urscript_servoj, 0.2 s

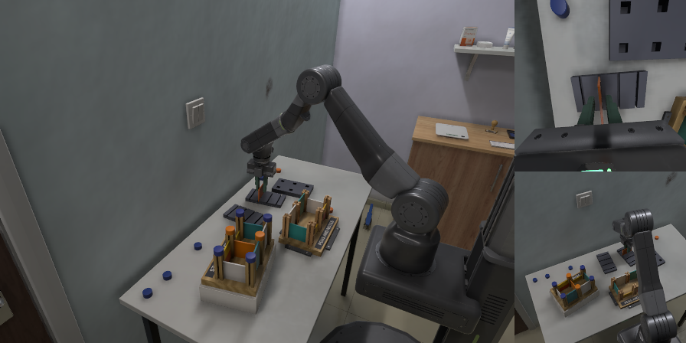R joints 12 58 69 0 53 70, 631 -185 52, 0 0 -100, -99 -14 0, 20. Torso joints 463. Base. Camera 121 838 747, 41 -78 -47, -89 -46 1
servoj([0.2063, 1.0124, 1.2022, 0.0043, 0.9279, 1.2254])
rq_move(209)
set_torso([0.463])
set_base([0.000, 0.000, 0.0000])

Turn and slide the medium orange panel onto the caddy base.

rq_move(221)
set_base([0.000, 0.000, 0.0001])
